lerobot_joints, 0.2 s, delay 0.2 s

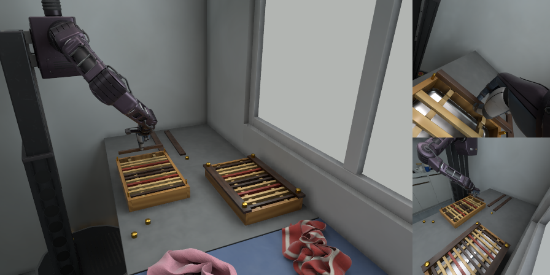R joints 20 67 -70 105 105 -31 -80, 283 -194 96, -1 10 -99, 12 99 10, 0, tips 13 30 104, 14 49 105, 6 37 55, -8 33 49, -17 32 46. Torso joints 850. Base. Camera -52 -1330 614, 47 80 -38, 86 -51 -1
{"j1.pos": 20.3, "j2.pos": 67.5, "j3.pos": -70.2, "j4.pos": 104.9, "j5.pos": 105.0, "j6.pos": -30.5, "j7.pos": -79.7, "grip.pos": 0, "thumb_x.pos": 12.9, "thumb_y.pos": 30.4, "thumb_z.pos": 103.8, "index_x.pos": 13.6, "index_y.pos": 49.1, "index_z.pos": 104.9, "middle_x.pos": 5.6, "middle_y.pos": 37.0, "middle_z.pos": 55.2, "ring_x.pos": -7.7, "ring_y.pos": 33.3, "ring_z.pos": 49.3, "little_x.pos": -16.8, "little_y.pos": 31.7, "little_z.pos": 45.6, "t1.pos": 850.0, "forward.pos": 0.0, "left.pos": 0.0, "turn_left.pos": 0.0}

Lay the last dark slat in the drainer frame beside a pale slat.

{"j1.pos": 19.2, "j2.pos": 65.6, "j3.pos": -69.8, "j4.pos": 101.2, "j5.pos": 106.3, "j6.pos": -30.8, "j7.pos": -82.9, "grip.pos": 0, "thumb_x.pos": 13.8, "thumb_y.pos": 40.8, "thumb_z.pos": 100.2, "index_x.pos": 15.2, "index_y.pos": 39.5, "index_z.pos": 101.4, "middle_x.pos": 5.6, "middle_y.pos": 37.0, "middle_z.pos": 55.1, "ring_x.pos": -7.8, "ring_y.pos": 33.4, "ring_z.pos": 48.9, "little_x.pos": -16.3, "little_y.pos": 31.6, "little_z.pos": 45.7, "t1.pos": 850.0, "forward.pos": 0.0, "left.pos": 0.0, "turn_left.pos": 0.0}
